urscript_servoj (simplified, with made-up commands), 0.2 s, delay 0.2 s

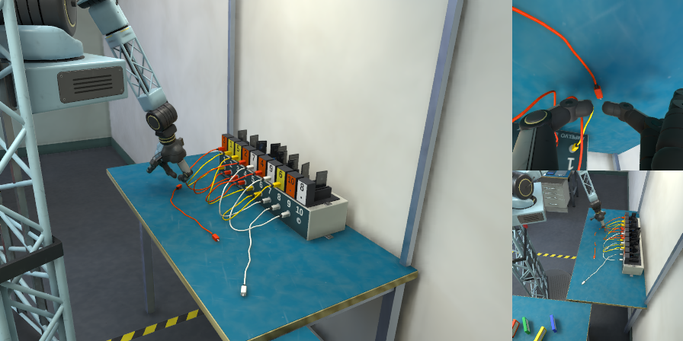R joints -48 80 -24 98 -47 -20 2, 665 288 849, 30 8 -95, -5 100 6, 13, tips 0 -19 158, 30 125 157, 0 17 160, -30 119 162. Torso joints 843. Camera -370 -868 1493, 74 56 -37, 61 -79 4
servoj([-0.8328, 1.3935, -0.4225, 1.7175, -0.8266, -0.3421, 0.0353])
rq_move(233)
set_thumb([0.000, -0.019, 0.158])
set_index([0.030, 0.125, 0.157])
set_middle([0.000, 0.017, 0.160])
set_ring([-0.030, 0.119, 0.162])
set_torso([0.843])

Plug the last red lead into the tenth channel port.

servoj([-0.8371, 1.4112, -0.4278, 1.7079, -0.8097, -0.3530, 0.0289])
set_ring([-0.030, 0.122, 0.159])
